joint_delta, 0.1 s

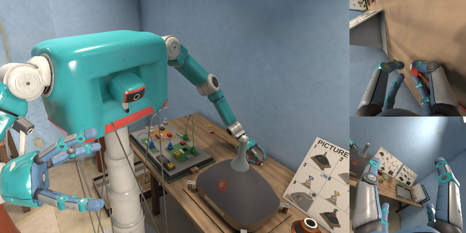R joints 8 47 20 115 112 -61 48, 439 -319 537, 53 84 -7, 85 -53 1, 126, tips 0 -73 123, 72 0 123, 0 72 123, -72 0 123. L joints 13 50 -64 39 -133 -31 -107, 409 576 18, 84 -7 -55, -44 -67 -59, 27, tips 0 22 124, 18 0 123, 0 -19 124, -21 0 124. Torso joints 593. Base. Camera 742 -454 801, -59 65 -47, 74 67 0

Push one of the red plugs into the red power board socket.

R501500498500499501501500 L503489492482496492510474t500482491i481500488m500520488r523500488 B500500500
